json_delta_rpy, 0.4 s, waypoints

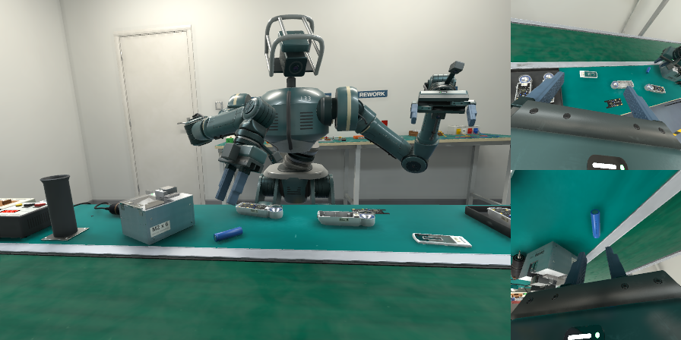R 617 -93 853, 39 -30 -87, 60 80 -1, 36. L 382 412 1002, 83 -28 -48, -28 -96 8, 110. Base. Camera 1145 102 1019, -96 -23 -19, -23 97 -4

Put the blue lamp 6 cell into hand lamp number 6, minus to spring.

{"right": {"position": {"x": 8.8, "y": 3.0, "z": -9.3}, "rotation": {"roll": 1.2, "pitch": 1.4, "yaw": -9.0}}, "left": {"position": {"x": 0.0, "y": -0.1, "z": 0.0}, "rotation": {"roll": 0.0, "pitch": -0.1, "yaw": 0.0}}, "base": {"forward": -0.3, "left": 0.0, "turn_left": 0.0}}
